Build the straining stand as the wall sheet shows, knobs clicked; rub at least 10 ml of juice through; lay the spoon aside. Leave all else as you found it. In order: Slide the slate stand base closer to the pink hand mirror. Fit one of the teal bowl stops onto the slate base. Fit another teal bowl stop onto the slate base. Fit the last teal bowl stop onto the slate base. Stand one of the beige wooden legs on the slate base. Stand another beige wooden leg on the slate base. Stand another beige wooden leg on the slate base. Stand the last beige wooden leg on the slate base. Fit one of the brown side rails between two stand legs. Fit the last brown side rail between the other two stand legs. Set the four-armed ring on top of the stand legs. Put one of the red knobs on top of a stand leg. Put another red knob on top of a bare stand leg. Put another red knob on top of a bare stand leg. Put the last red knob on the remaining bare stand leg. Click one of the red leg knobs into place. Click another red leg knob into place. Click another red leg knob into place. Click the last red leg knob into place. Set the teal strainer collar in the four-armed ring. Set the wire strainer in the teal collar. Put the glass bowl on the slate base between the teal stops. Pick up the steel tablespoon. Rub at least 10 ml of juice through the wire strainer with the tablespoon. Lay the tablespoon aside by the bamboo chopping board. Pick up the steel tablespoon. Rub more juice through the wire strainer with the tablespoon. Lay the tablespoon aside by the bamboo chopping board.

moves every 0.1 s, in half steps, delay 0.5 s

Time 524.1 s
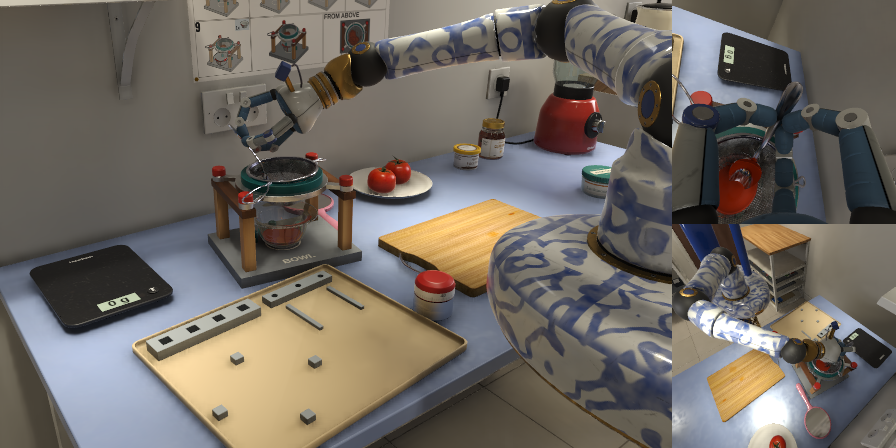C525 R464575500416548473470500595006t500484632i505504631m491505630e591525489

R504438502
R504436502
R504442500
R504450500
R502470501
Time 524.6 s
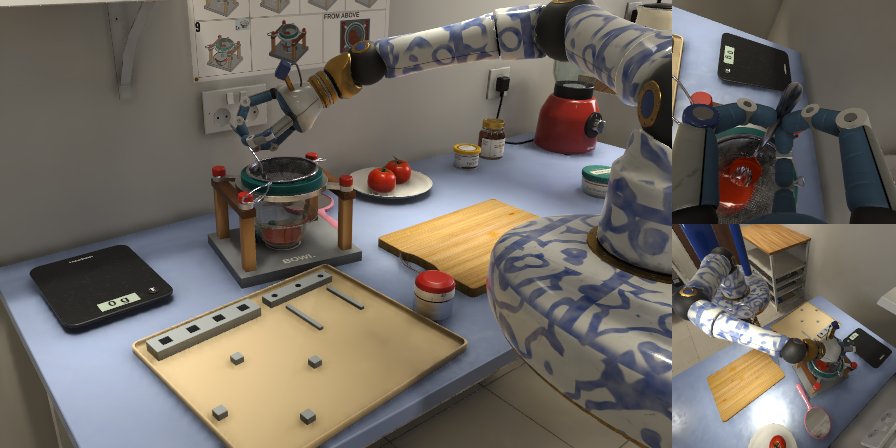C525 R464573501416548473470500595006t500484632i505504631m491506630e591525489

R500490500
hold
hold
hold
hold
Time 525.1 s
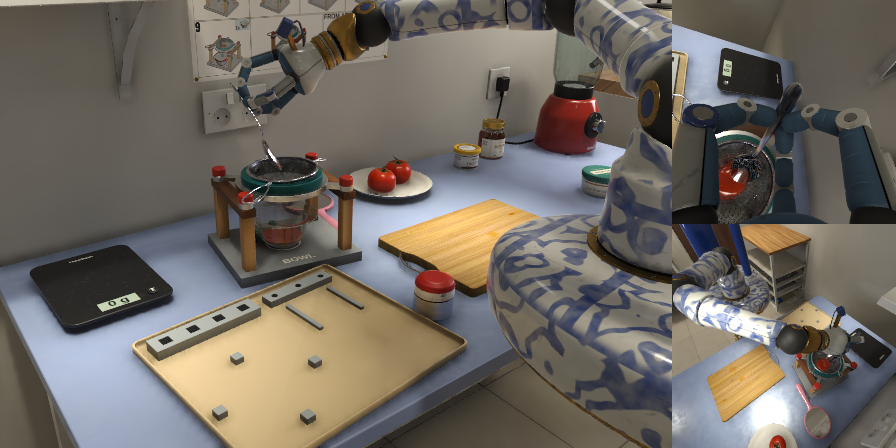C525 R466557501416548474470500595006t500484632i505504631m491506630e593515487

hold
hold
R513480487508486497500
R529464474519472494500
R548468472527462491500
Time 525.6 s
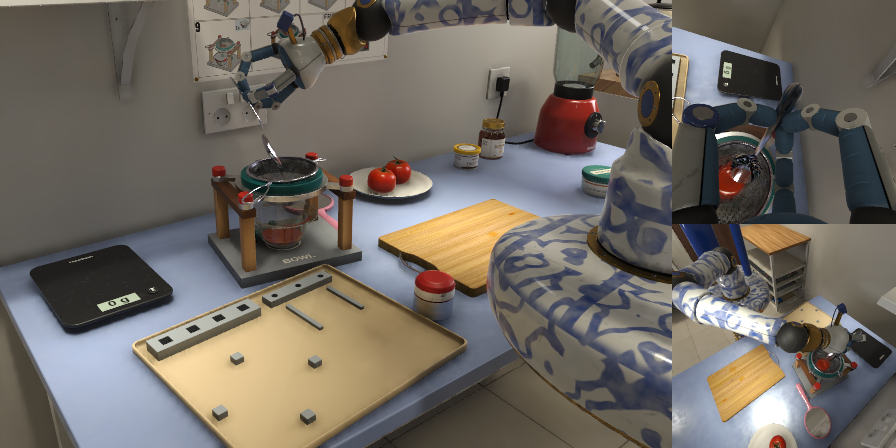C525 R466556501416548474470500595006t500484632i505504631m491506630e593514487

R564482476532454489500
R580504484533452488500
R593524489533450488500e528494498
R598532491535448489500e532498498
R599536494535448489500
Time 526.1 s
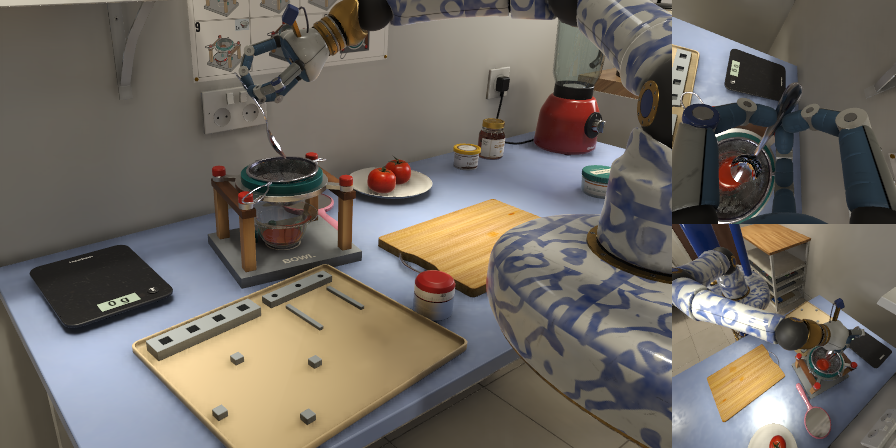C525 R469553498420551469460494592006t500484632i505504631m491506630e593511486

R600536492534450486500
R600538492534450486500
R602542498533450488500t500504498i497496498m502499499
R602546502533452488500e544488489
R602552507528460489500e547496490
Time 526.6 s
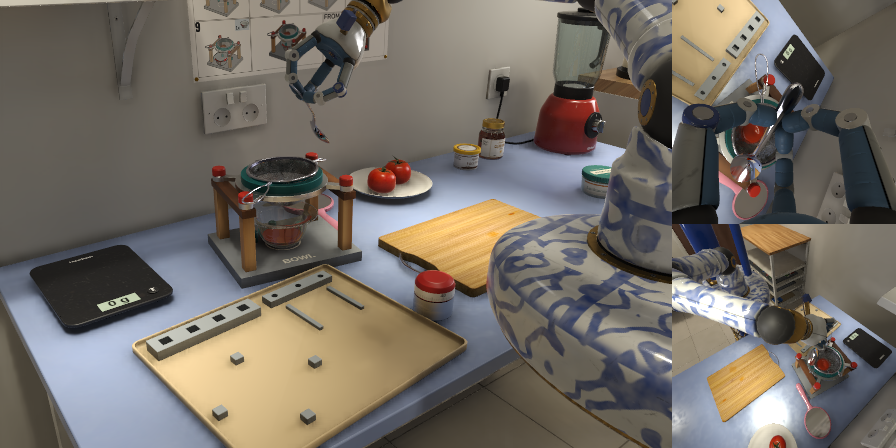C525 R492555493443570457424475560006t500484632i505504631m491506630e600507485

R599556512522466491500e551500488
R595560517520470492500e551506488
R593562520520474492500e548508489
R592564522518474491500e547510488
R592564522517474493500e546512485
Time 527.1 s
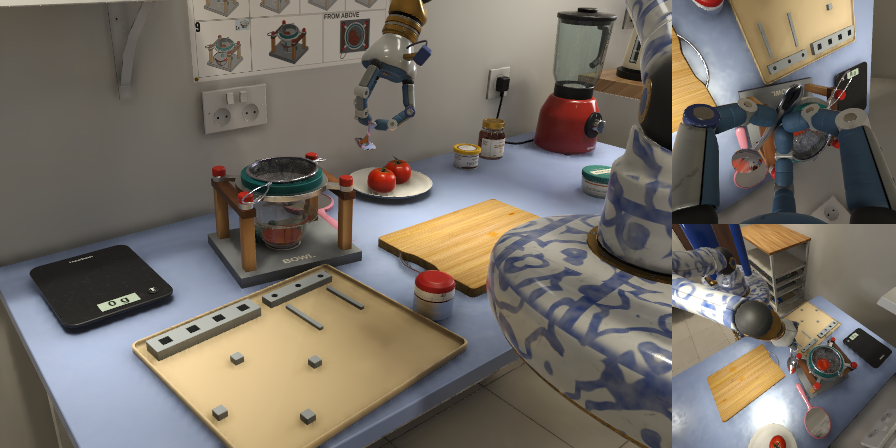C525 R520567492471588463404473511005t500484632i505505632m491505630e612503482

R590562521517476493500e547512483
R590562521519476494500e547512481
R590562521519476494500e547510479
R592562522517476493500e545512478
R590562521517476493500e543512477
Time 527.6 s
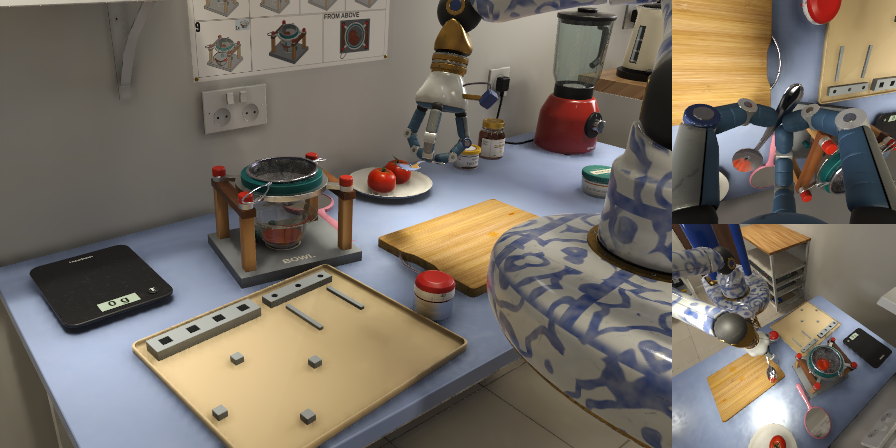C525 R547584497486596474404480479005t500484632i505505632m491505630e627505478

R584558520517476493500e540514478
R566548516516480495500
R548538511513484496500
R532532507
R520530505503498499500
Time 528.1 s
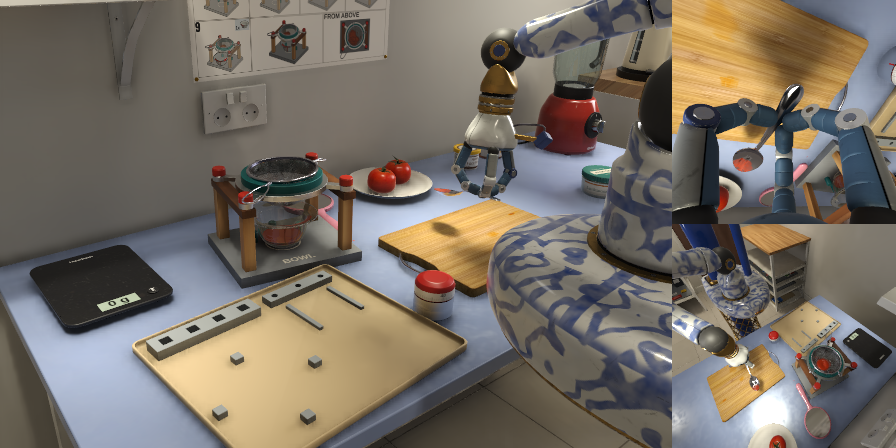C525 R573602503495599487411490455005t500485632i505505632m491505630e640509473

R510530503
R503532499e502522505
R500532500501500498500e498524508
R500530500
R500518500
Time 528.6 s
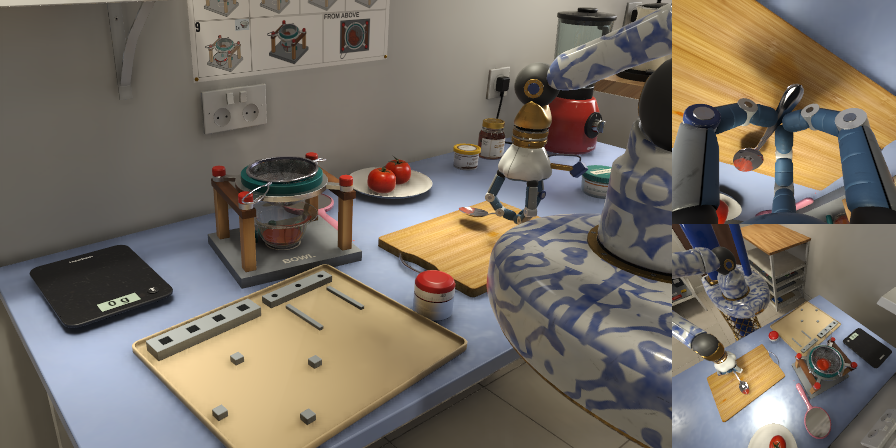C525 R589615507500600499420499440005t500485632i505505632m491505630e648512468

hold
hold
Rt500502499i498497498m500500501
Rt500497499i506502499m494503502
Rt500491501i515507500m488506503
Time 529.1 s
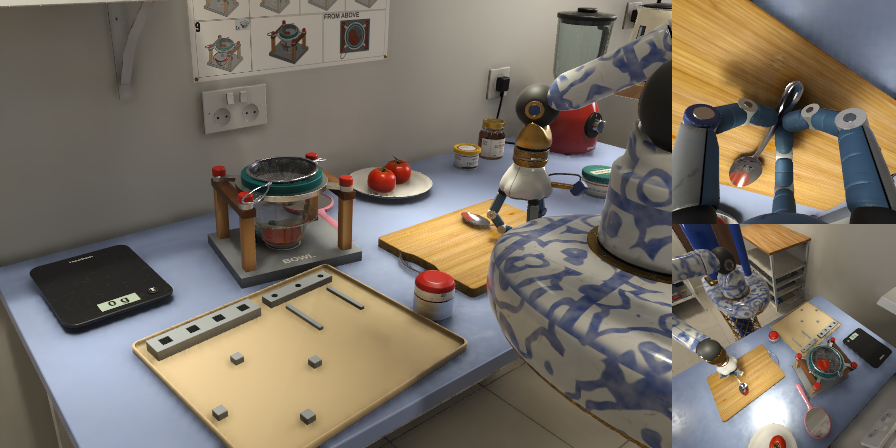C525 R591623507501600499420500440005t500484632i505505633m492505629e648518470

Rt500490503i517508501m486508504
Rt500493501i514507501m488507504
R500500500i506503500m495503501
Ri502501500
hold
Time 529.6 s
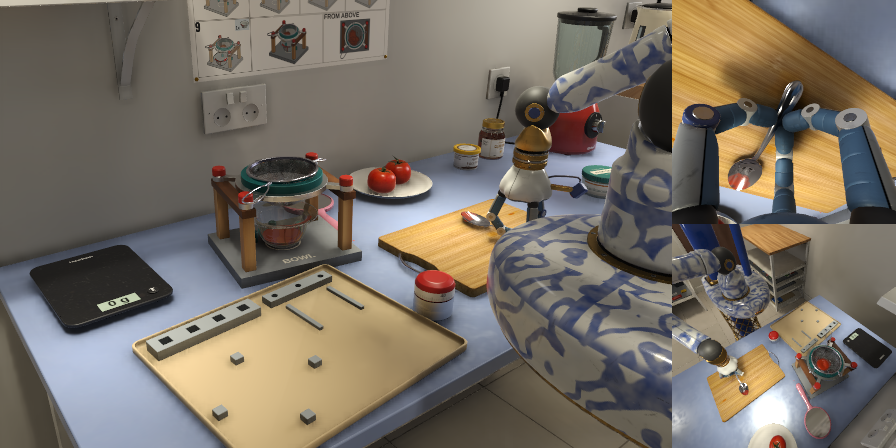C525 R591624507501600500420500440006t500484632i506505632m491505629e648518470

hold
hold
hold
hold
R500484500
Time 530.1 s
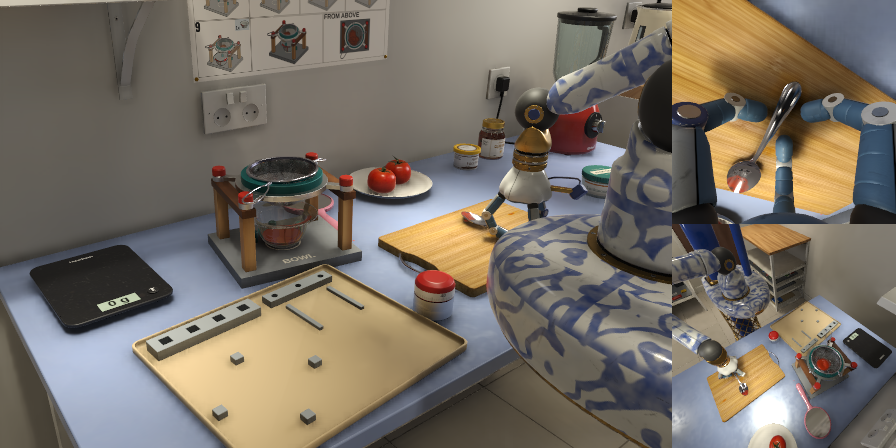C525 R591624507501600499420500440035t500474633i522513632m478513633e648518470

R500458500
R500436500e509462482
R500420500e509456478
R500422500e506456479
R498436499
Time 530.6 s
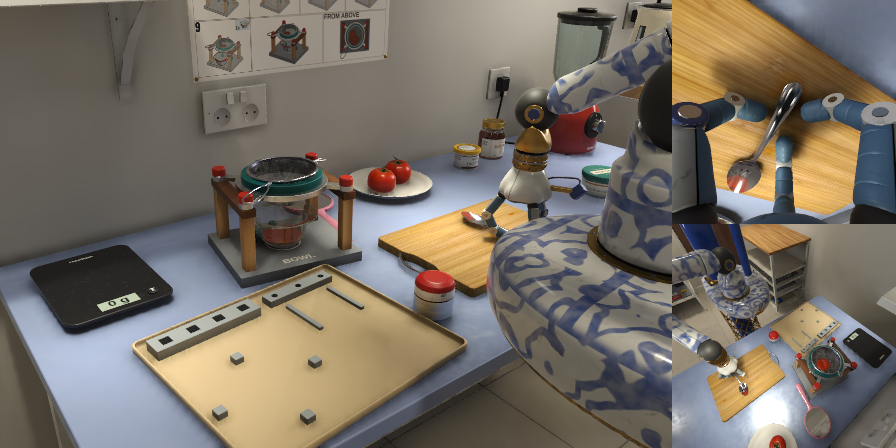C525 R591624507501600499420500440036t500474633i522513633m478513632e648518470

R500458500
hold
R500498500
hold
hold
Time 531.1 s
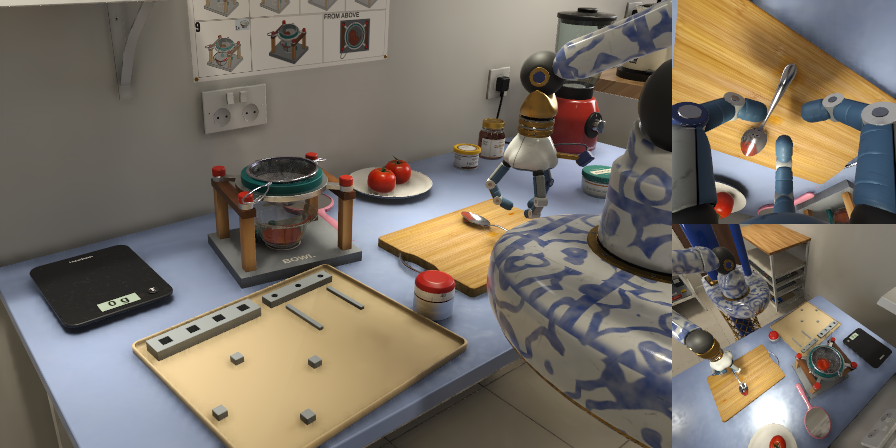C525 R591607508501600500420501440036t500474633i522513633m478513632e649508466

R502530496500498500500t500505500i496498500m504498500
R505560494500494500500t500503499i497498499m503498499e505536512
R508574493500494500500t500502500i499499500m501499500e507546513
R508572493500494500500t500500499i498499499m501499499e505540512
R505556494t500504498i494497497m505497497e502532510
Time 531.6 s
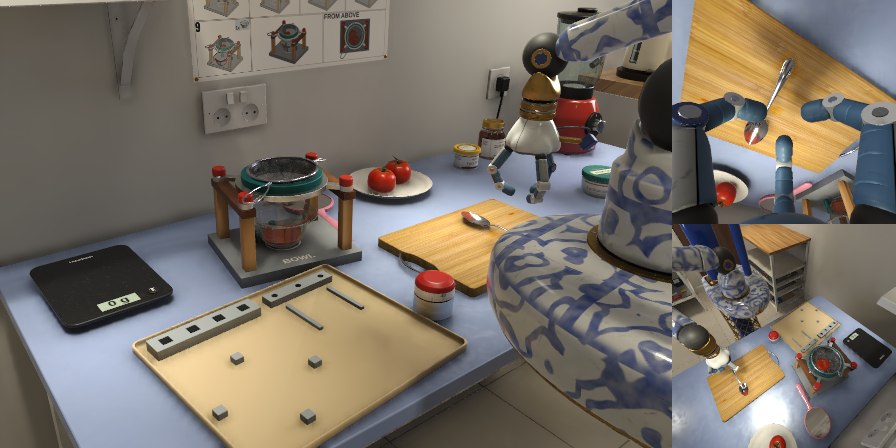C525 R591602508501600499420500440036t500474633i522513633m478513632e649504464

R504538497500498500500t500499500i499500500m501500500
R503528499t500502500i497498499m504498499
R500524500t500500501i502501502m499501502
R500514500t500502500i498499500m502499500
Rt500500501i501501502m498501502
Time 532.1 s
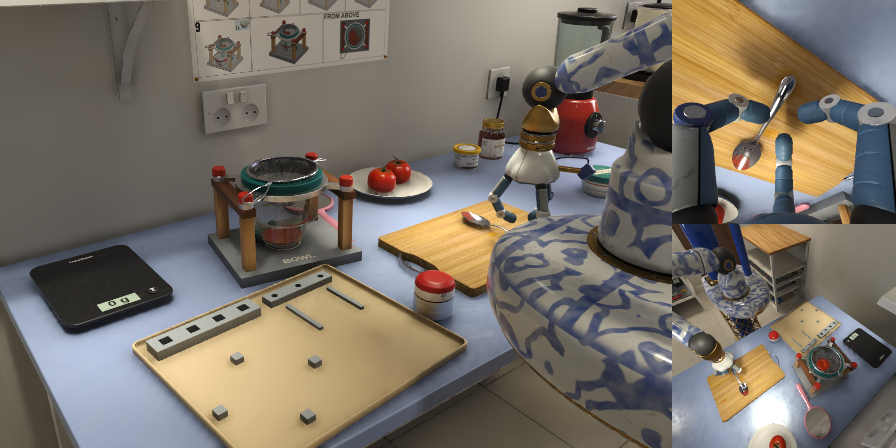C525 R592617506501600499423500437029t500477632i520511632m480511632e650513467

R501500498i501501501
hold
Rt500503500i498498500m502498500
Rt500505500i496497500m504497500
Rt500505500i496497500m505497500
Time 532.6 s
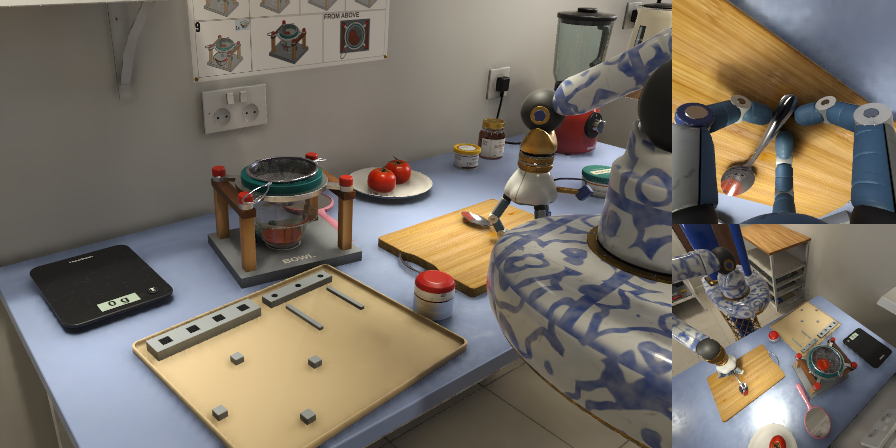C525 R593625506501600499423500436024t500479632i517510632m483510632e649518469

Rt500504500i496498500m505498500
Rt500499500i495497500m500500499
Rm499500499
Ri495497500
Ri495497500
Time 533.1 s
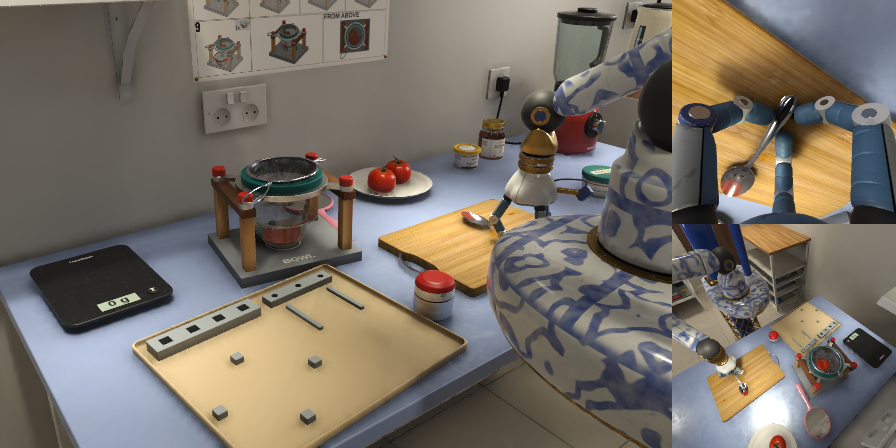C525 R593625505501600499423500436020t500482633i516509633m484509633e649518469

Ri495497500
Ri495496499
Rt500501499i499498498m501499499
Rt500504498i497497496m504498498
Rt500506497i494496494m506496496
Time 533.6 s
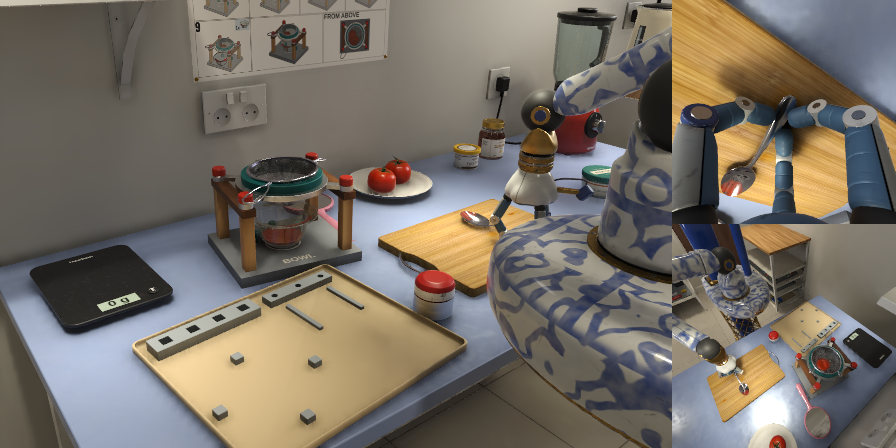C525 R593624505501600499423500436015t500482633i510506633m485508632e649518469

Rt500506497i493495494m506496496
R500496500m505497497
R500484500t500505498
R500472500i495494495
R500466500i497494496m502498498
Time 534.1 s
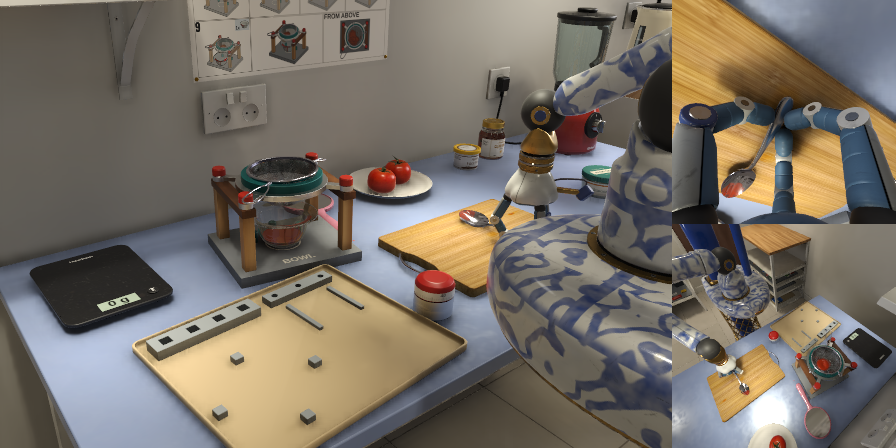C525 R593625505501600499423500436012t500482632i507505633m486508632e649518469

R500468500t500503499i499495498m500499499e505484491
R499480502
hold
hold
hold
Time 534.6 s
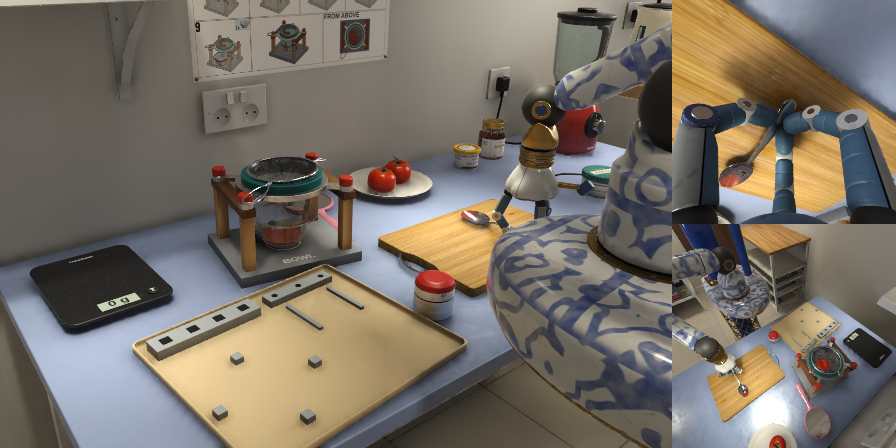C525 R593621506501600499423500436007t500484632i504506631m490506630e650515468

R472480493496506503500m501499499
R445458485491514504500
R425442480485520504500e464484522
R412432478482524504500e458486526
R408430478481526506500e454482524
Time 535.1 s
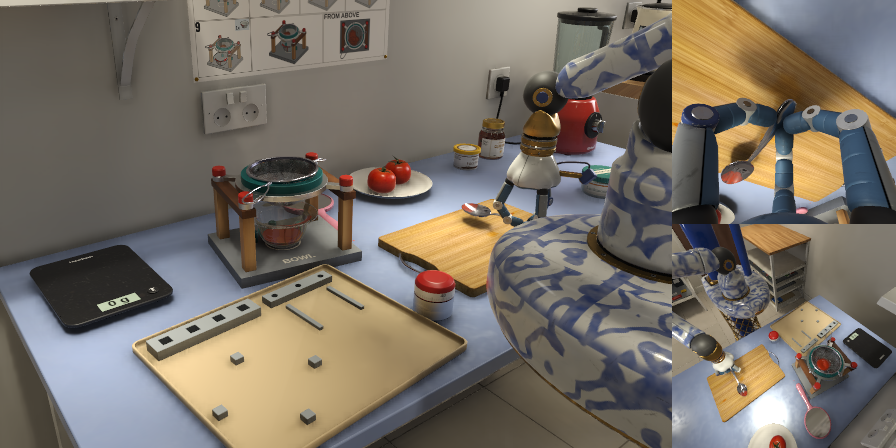C525 R593617506501600499423500436008t500484632i504506631m489506631e650513467

R406430477481526506500e452482523
R406428477481526506500e451482522
R406428477481526506500e452486520
R407428475481526506500e453488519
R407428475481526506500e452486516
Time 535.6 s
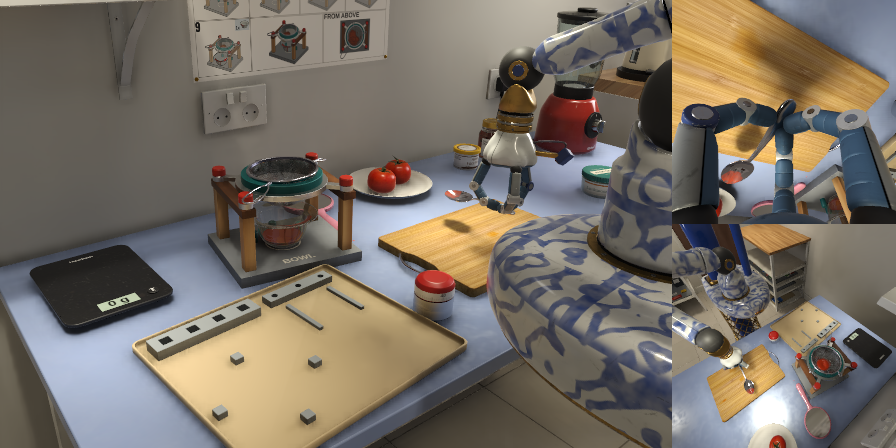C525 R577605502497599490415492448008t500484632i504506631m489506631e643509471

R406430477481526506500e450486515
R405432479481528506500e448490514
R403434483480530508500e448496514
R401440488478532509500
R395448494473538509500
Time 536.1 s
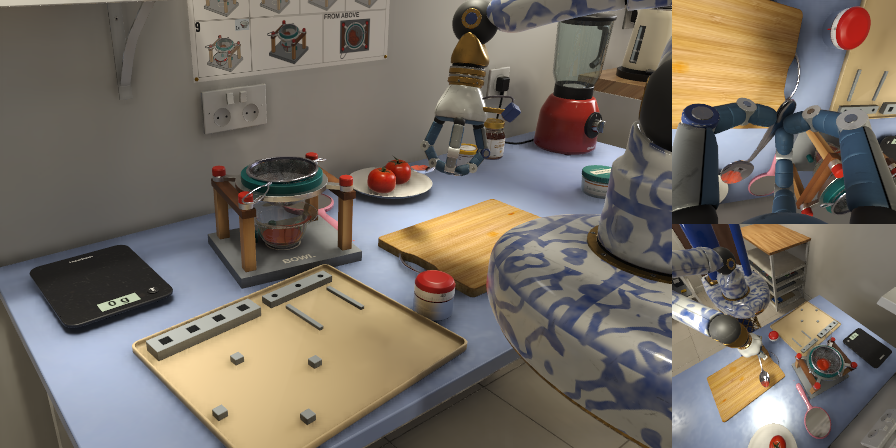C525 R551585495488596475405481473008t500484632i504506631m489506631e629504477

R392454501470546511500
R391460508467550512500
R391464512465550511500
R388466513465550511500e453526512
R387468515467552512500e457524510
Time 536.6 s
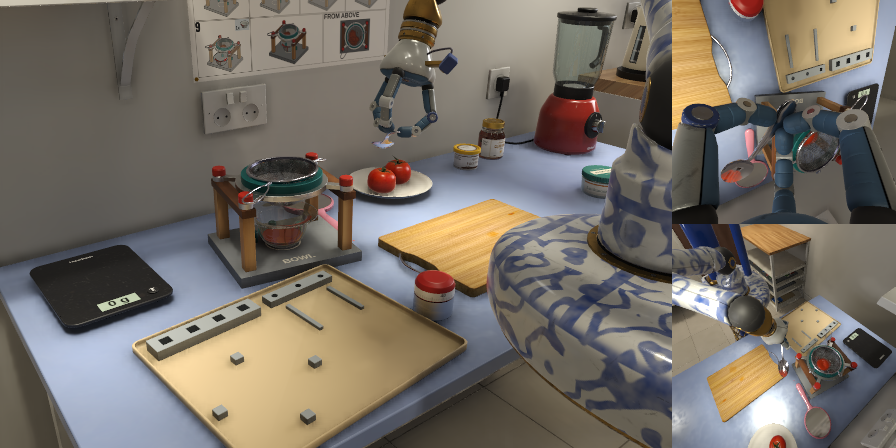C525 R524566490474589462404474504008t500484632i504506631m489506631e614501481

R388468513467552512500e457518505
R392472515467552512500
R411494525465554511500
R436522537467552512500
R465548538475542510500
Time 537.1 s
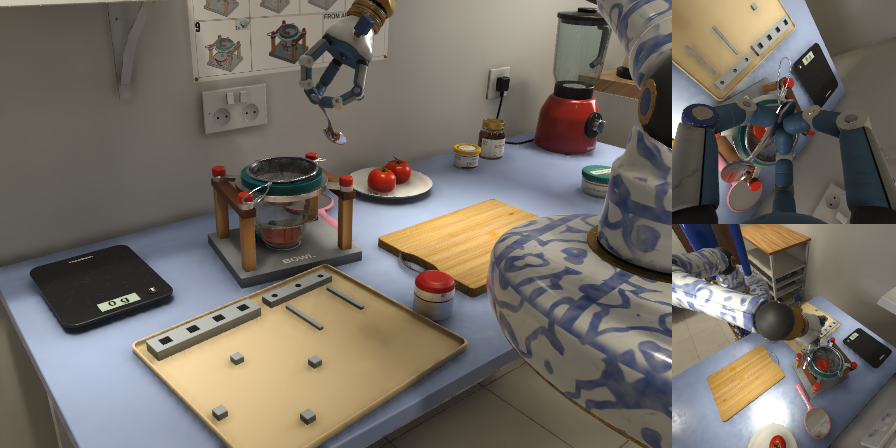C525 R492555492448572455419476554008t500484632i504506631m489506631e598505485

R485566530483530507500
R498570517491516504500
R501562507
R502536501
hold
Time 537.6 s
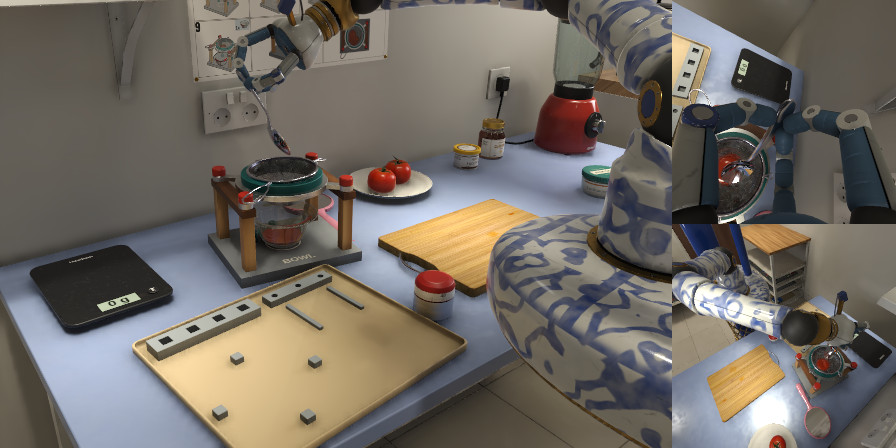C525 R465551498422553466457494590008t500484632i504506631m489506631e588511486

hold
R500500500
R500502500
R502516501
R504528502
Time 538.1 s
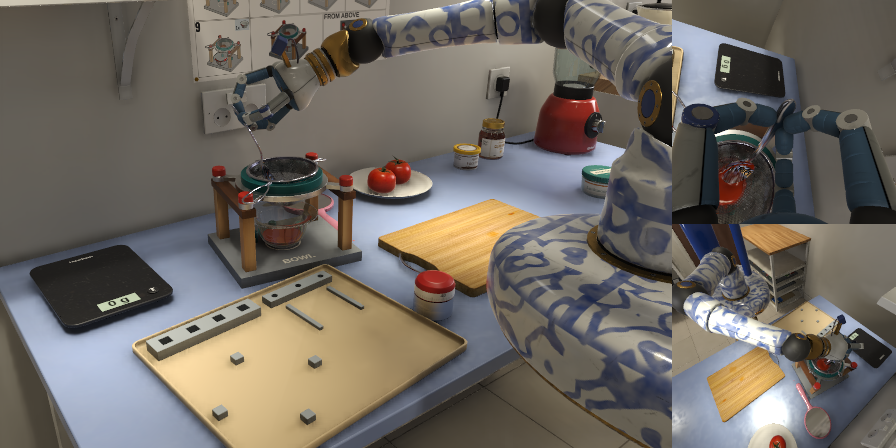C525 R463566502416547473470501595008t500484632i504506631m489506631e589521488

R502530501
R504522500
R520508505
R531498509e530504502
R507500504
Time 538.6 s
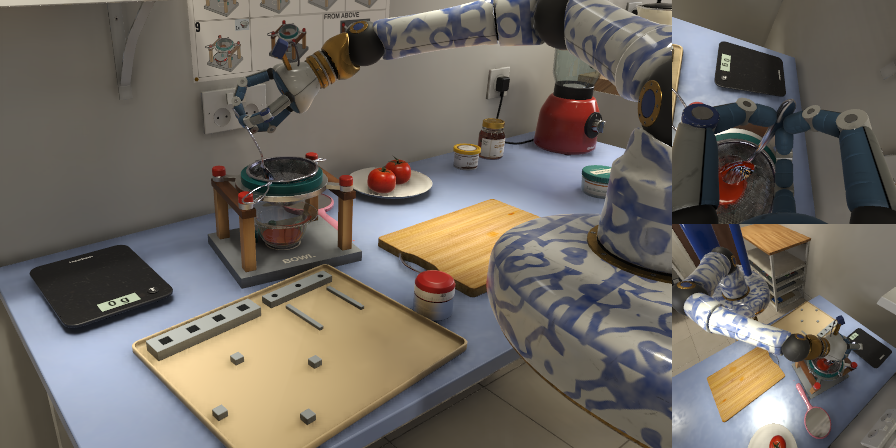C525 R463568502416548473470500595008t500484632i504506631m489506631e589521488

R473506491
R455504486
R461496489
R495498497
R528502507
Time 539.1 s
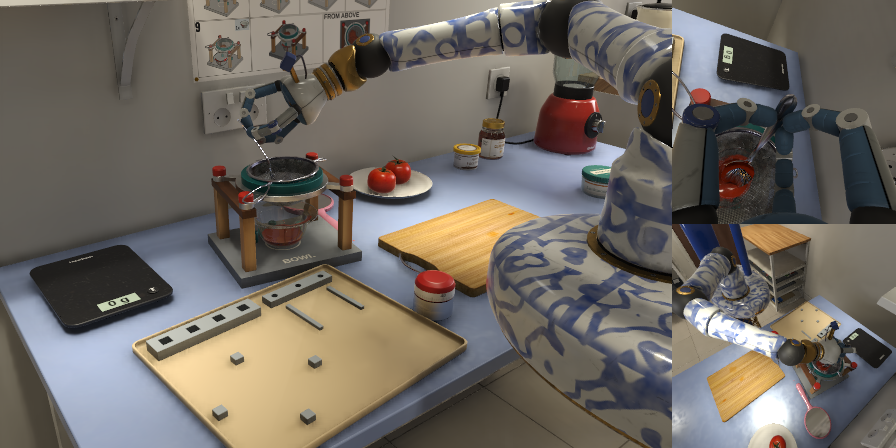C525 R467572503416547473470500595007t500484632i505505632m490506630e593524489

R545498514
R541494512
R506498501
R472506493
R455504486
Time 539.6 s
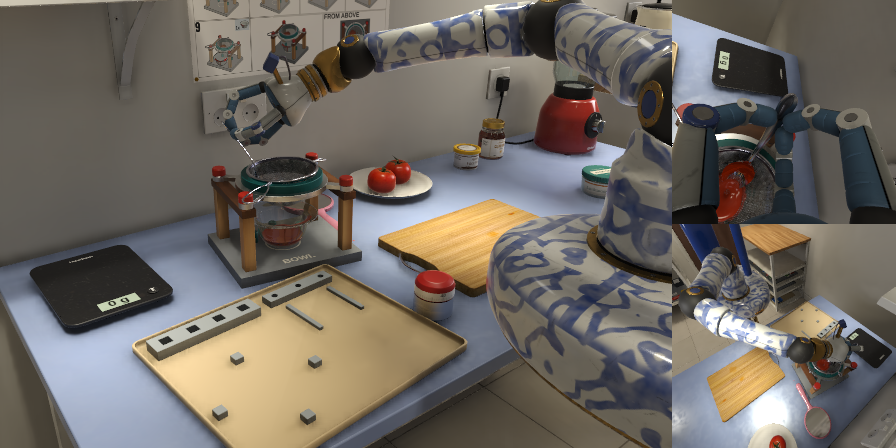C525 R460572501416548473470501595007t500484632i505505632m490506630e587525489

R460498486
R495498497
R529502510
R545498514
R539494511
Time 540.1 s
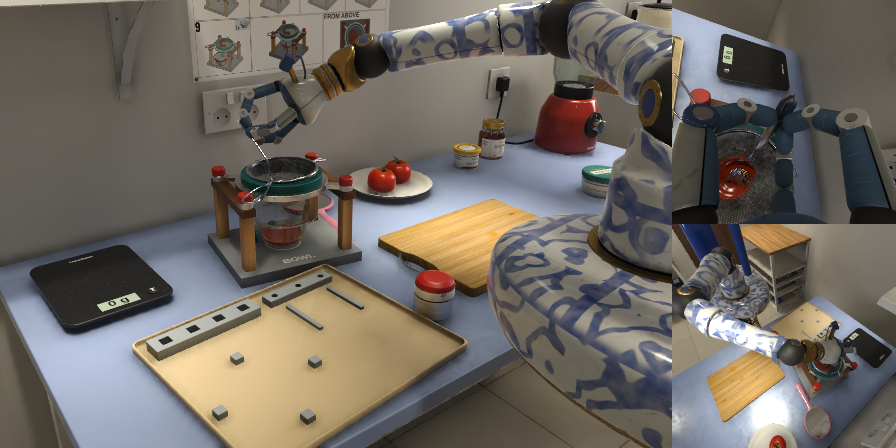C525 R464572502416548473470501595007t500484632i505505632m490506630e590525489

R505498503
R472506493
R455504486e463508497
R462498487e468506497
R495498497e496502500
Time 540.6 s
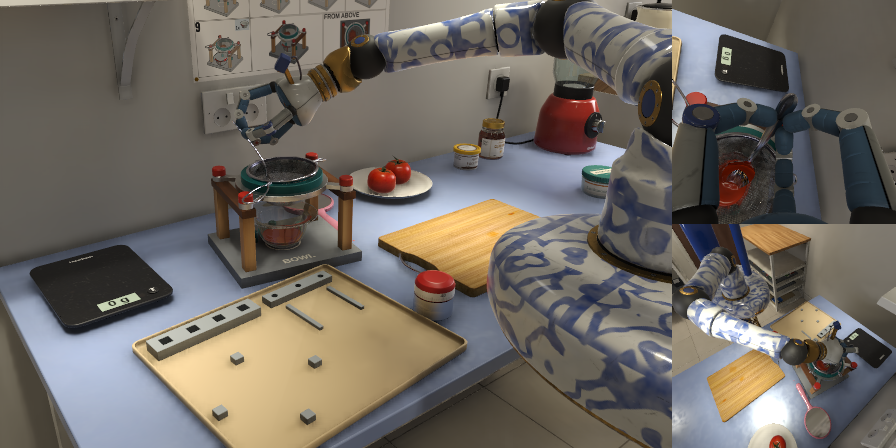C525 R465572503416548473470500595007t500484632i505505632m490506630e591524489

R528502507e528502503
R545498514
R540494514
R505498503
R471506490
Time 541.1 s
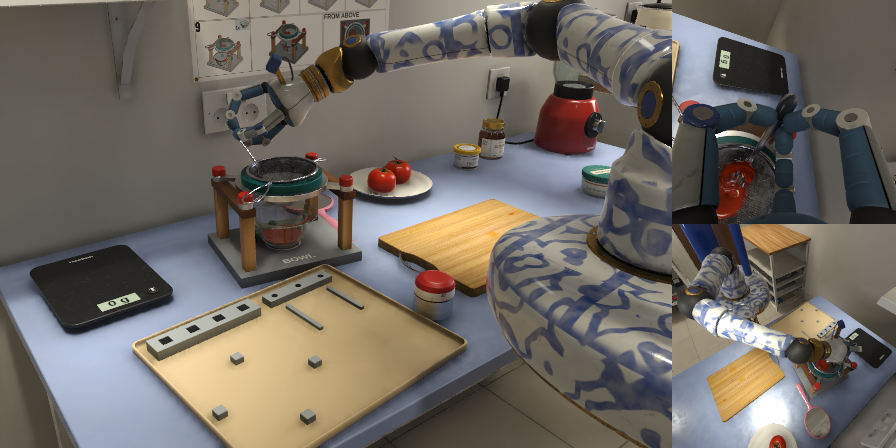C525 R460572501416548473470501595007t500484632i505505632m490506630e586525489

R455504486
R462498487
R495498497
R529502508
R545498514
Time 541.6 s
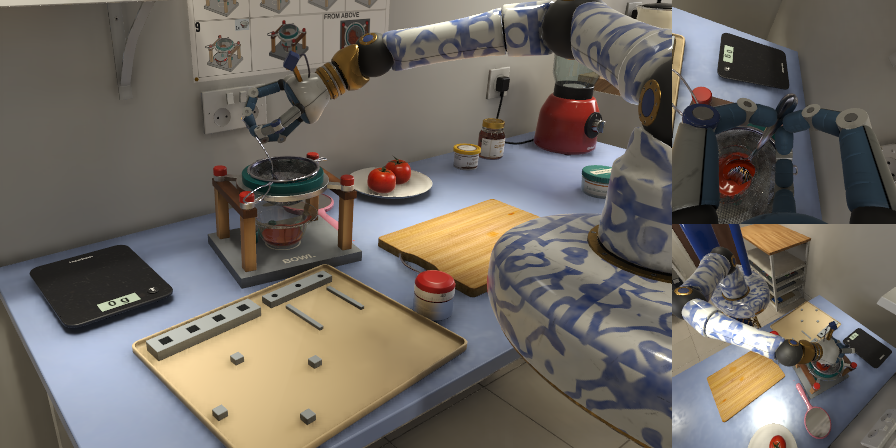C525 R467572503416548473470500595007t500484632i505505632m490506630e592525489

R538494513
R505498503
R473506491
R455504486
R462498487
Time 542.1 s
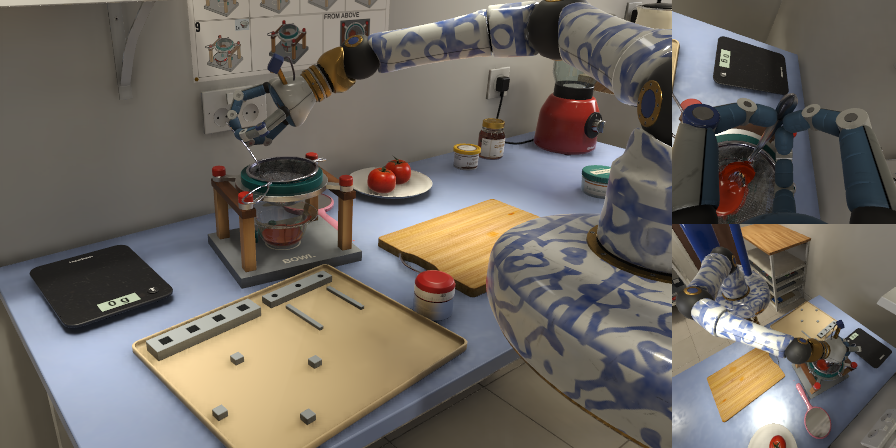C525 R463572502416548473470500595007t500484632i505505632m490506630e589525489

R495498497
R529502510
R545498514
R539494511
R506498501e506504501
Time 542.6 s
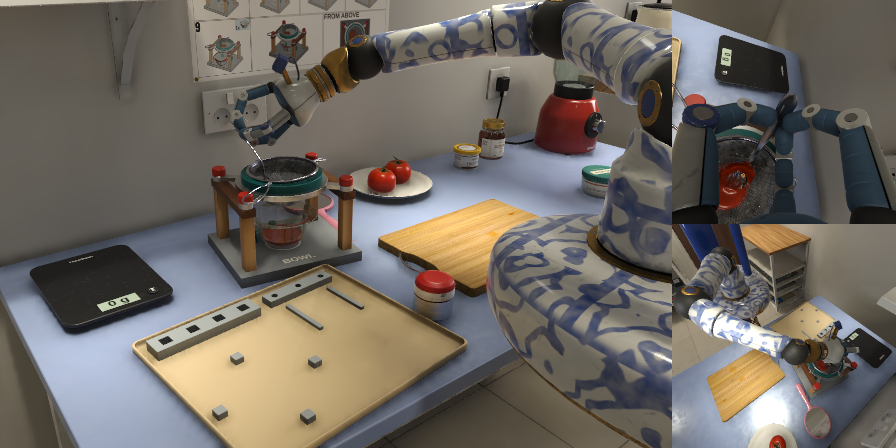C525 R462572502416548473470501595007t500484632i505505632m490506630e588525489

R473506491e478512500
R455504486
R459498488
R493498496
R529500508
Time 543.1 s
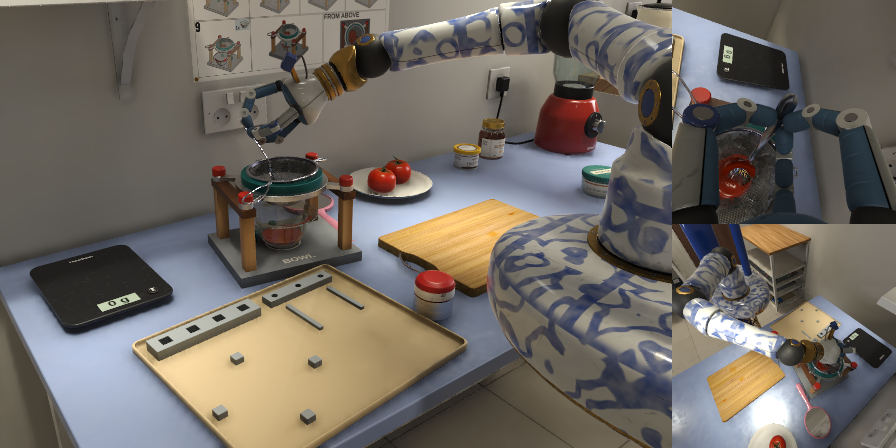C525 R467572503416547473470500595007t500484632i505505632m490506631e593524489

R546498515
R540494514
R505498503
R471508490
R455504486
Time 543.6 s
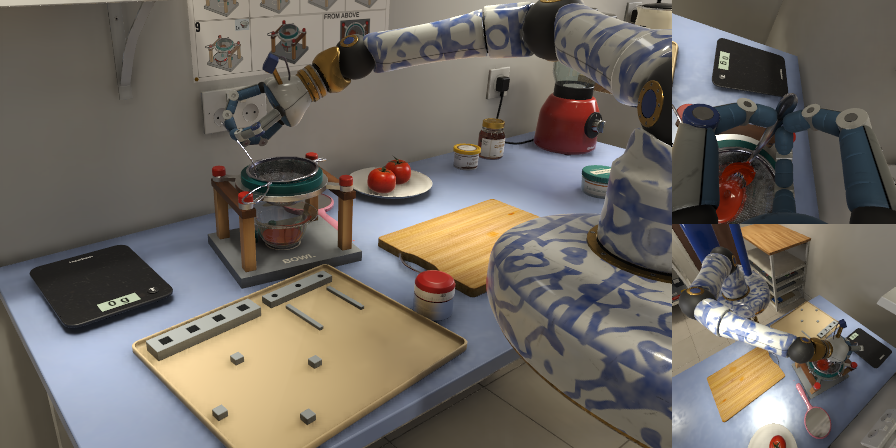C525 R460572501416548473470501595007t500484632i505505632m490506630e587525489

R461496489
R495498497
R526504506
R525502508
R510502503
